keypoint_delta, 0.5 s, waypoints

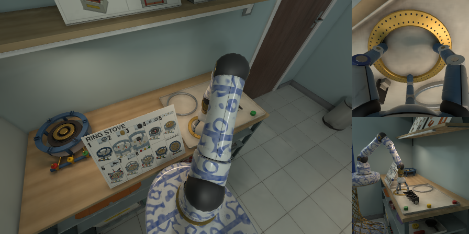R 167 779 537, -2 100 1, -86 -3 50, 106, tips 0 -62 148, 52 31 150, -53 29 150. Base. Camera 1600, 0 79 62, 100 0 0

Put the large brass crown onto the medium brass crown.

R502496501529501481465497515t500465489i547524474m455530473 B500500500
